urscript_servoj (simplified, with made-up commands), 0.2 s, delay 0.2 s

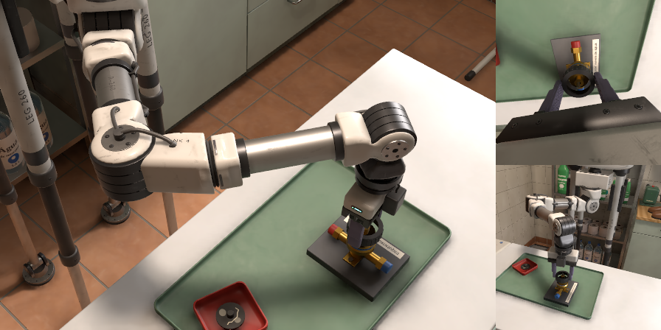R joints 42 96 -84 92 -84 96 -136, 781 45 100, 0 0 -100, -13 99 0, 58. Torso joints 603. Camera 1067 -566 1010, -43 48 -76, 74 67 1
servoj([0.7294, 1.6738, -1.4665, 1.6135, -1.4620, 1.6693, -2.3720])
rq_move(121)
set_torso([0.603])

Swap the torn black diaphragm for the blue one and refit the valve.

servoj([0.7314, 1.6596, -1.4812, 1.6222, -1.4778, 1.6529, -2.3681])
rq_move(144)
